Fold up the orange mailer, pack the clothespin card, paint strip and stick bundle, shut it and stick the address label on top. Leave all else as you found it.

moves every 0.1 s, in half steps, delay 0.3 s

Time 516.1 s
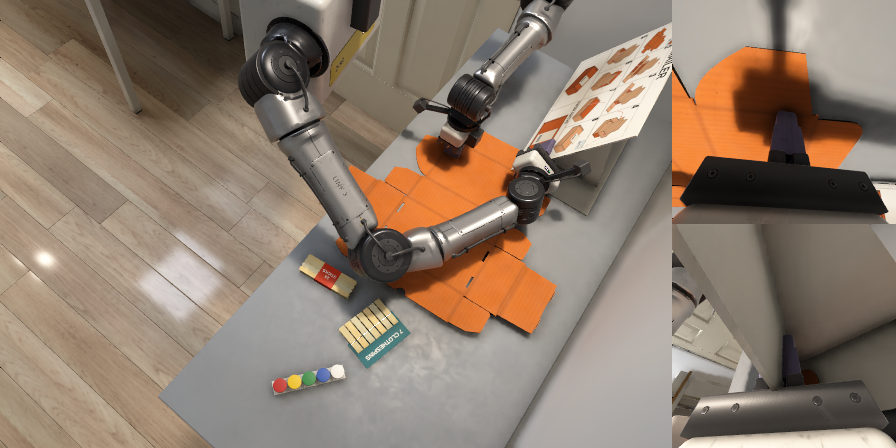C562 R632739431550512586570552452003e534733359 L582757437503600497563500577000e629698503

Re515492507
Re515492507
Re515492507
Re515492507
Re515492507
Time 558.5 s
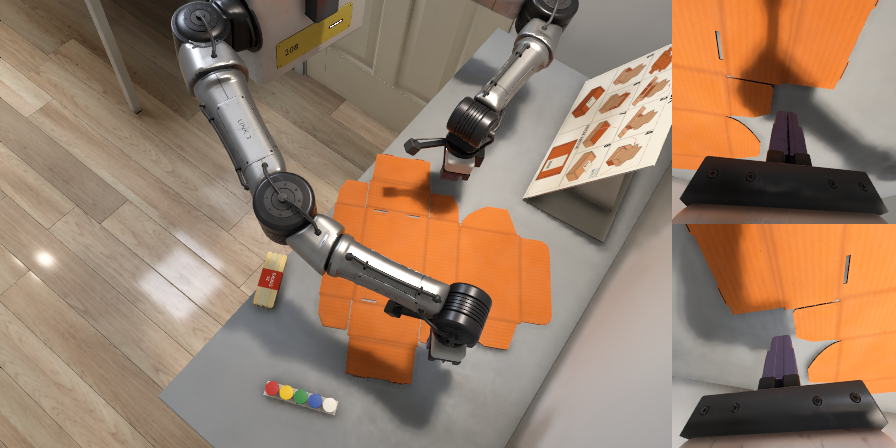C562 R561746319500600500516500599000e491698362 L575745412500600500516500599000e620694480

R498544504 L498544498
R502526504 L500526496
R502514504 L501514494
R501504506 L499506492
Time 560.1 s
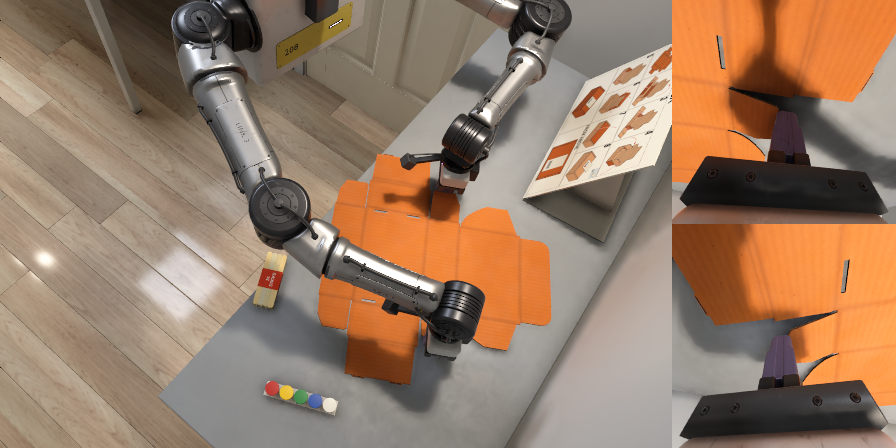C562 R561751323500600499516501599000e489701361 L574752408500600500515500599000e618698477

R502530498 L502530504e500508502
R501514508 L499510488
R501490514 L497490484
R501476516 L497476484
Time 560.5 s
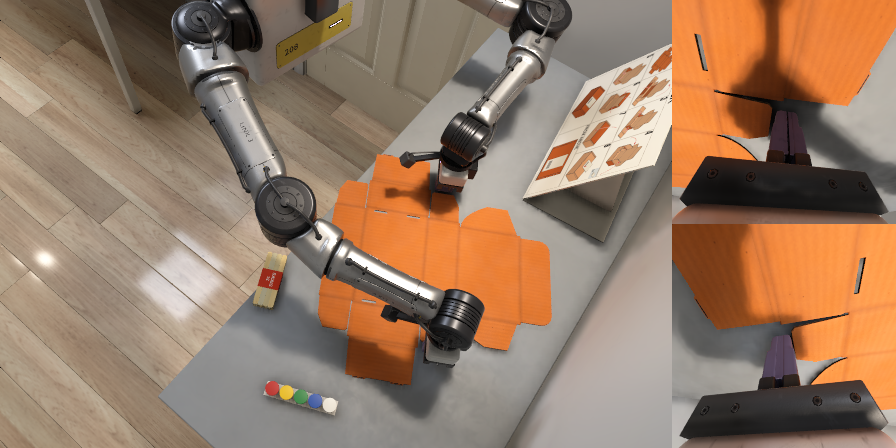C562 R561756321500600500515500599000e491702363 L575756411500600500515500599000e619699479

R504472518 L498470482
R506472523 L498470478
R506472529 L496470474
R507474539 L495470463
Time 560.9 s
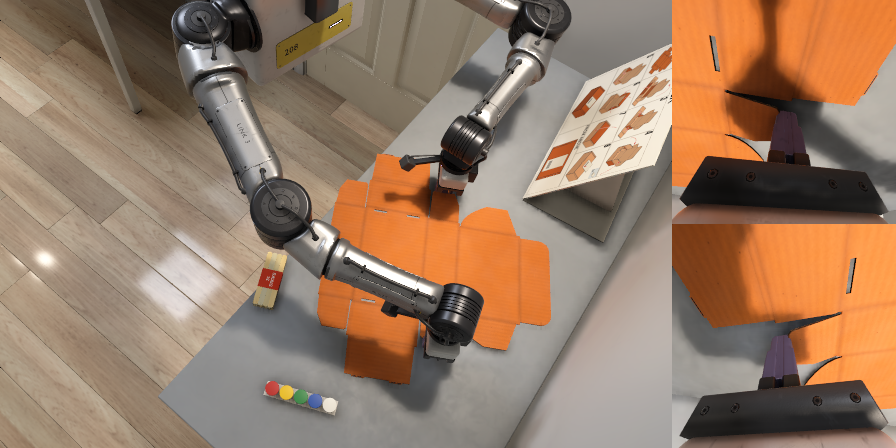C562 R561753323500600499516501599000e489702362 L574754409500600501516500599000e618699477

R508476549 L492474453
R509484559 L491484445
R509490561 L491490445
R507500559e494498495 L491498445
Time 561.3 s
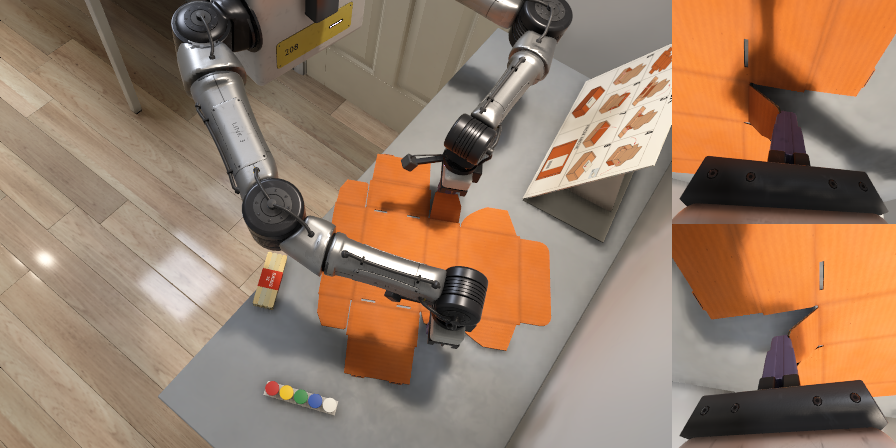C562 R562746328500600499516501599000e487699360 L573746403500600500516500599000e616695474

R507510555 L493508445
R508520549 L492520449
R506532545 L494532455
R505544537 L495544467e472516472
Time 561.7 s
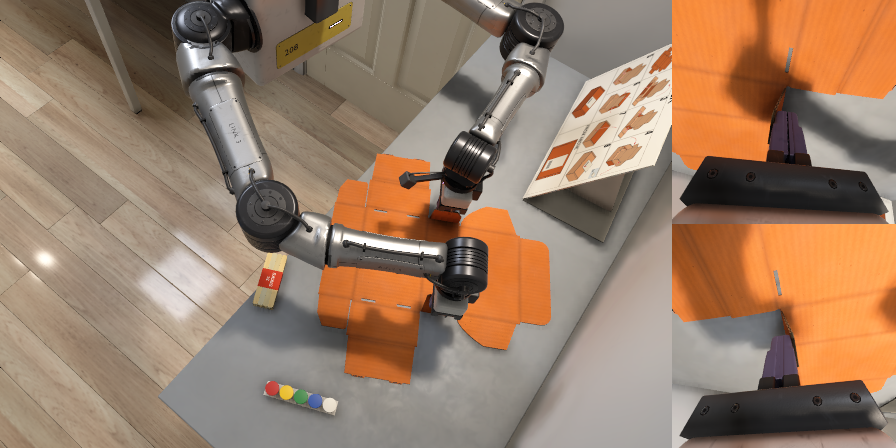C562 R564745340500600500516500599000e484699359 L571745391500600500515500599000e610694464

R504546526 L496546478
R503530514 L499530488
R500504502 L500506498
R497460486 L501460514
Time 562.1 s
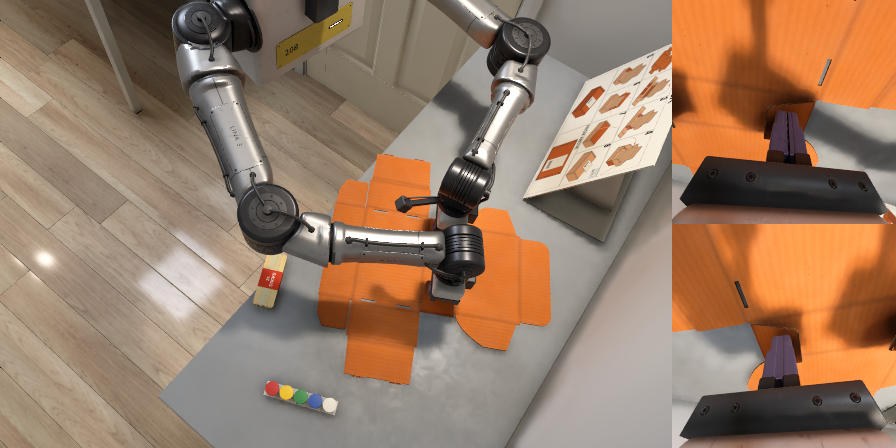C562 R565753349500600500516500599000e484703360 L570753382500600500515500599000e603698457

R491426469 L499426532
R474422448 L491422553
R458442432 L480440575
R447466421 L470464592e540476548
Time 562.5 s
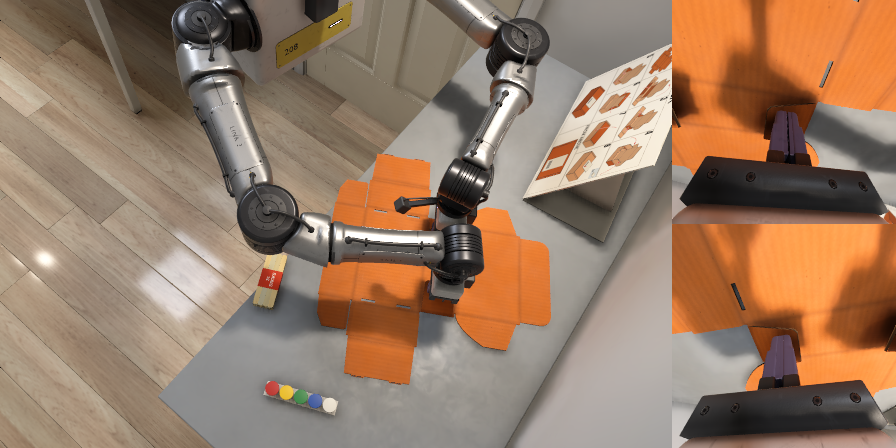C562 R565750348500600500515500599000e484704360 L570750384500600500516500599000e603698457

R443486417 L467484600
R443504417e469490487 L469504602
R445518417 L469518600
R443526415 L469528598
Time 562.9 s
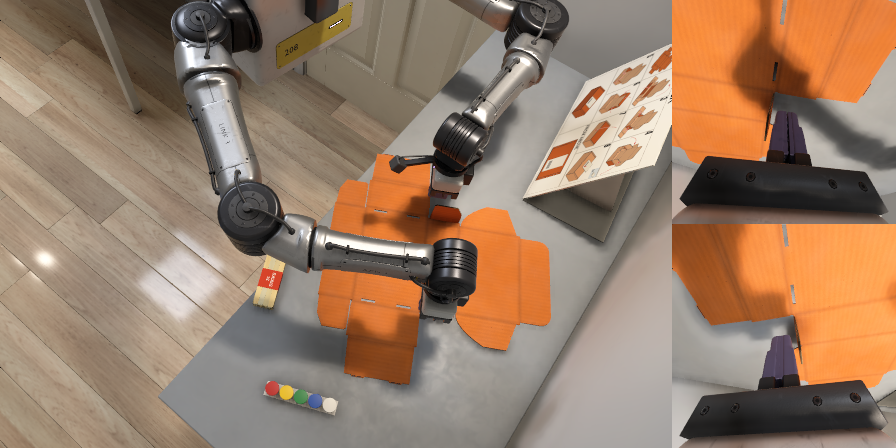C562 R555739333500600500516500599000e478697357 L566739400500600499516501599000e611691466

R443528415 L469530598
R445528415 L471528600
R449526421 L472526592
R468516453 L483516559
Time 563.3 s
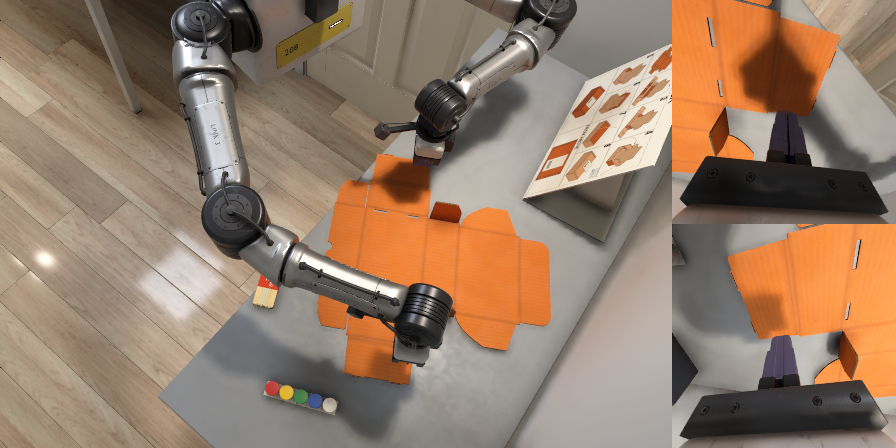C562 R543743315500600501515499599000e472697355 L559743421500600499516501599000e618693476

R489506483
L500500502
hold
hold
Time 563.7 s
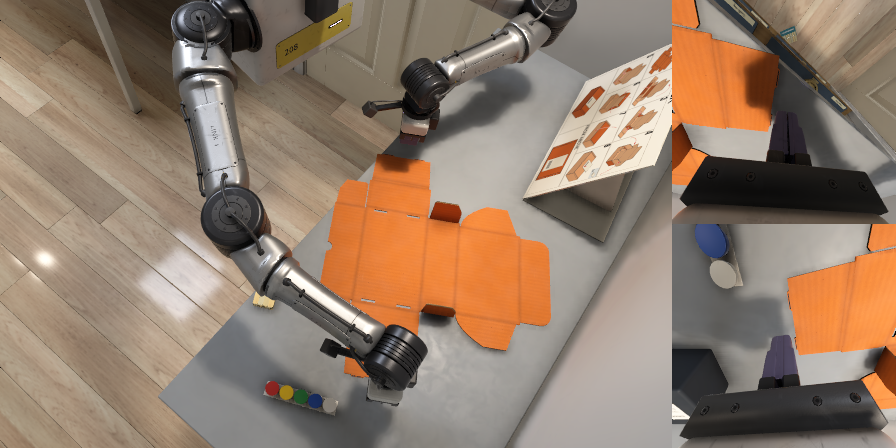C562 R534747302500600501515499599000e472698355 L555747436500600499516501599000e622697484

hold
hold
R500498500 L498500500
hold
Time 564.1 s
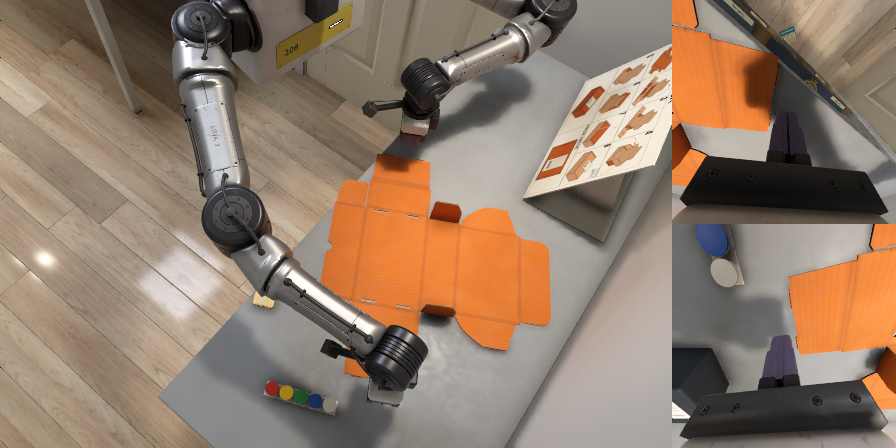C562 R534747302500600500515500599000e472698355 L555747436500600500515500599000e622697484

hold
hold
R494524501 L502524498
R490548503500502500500 L504546496500502500500e498520502
R492554505 L500552498
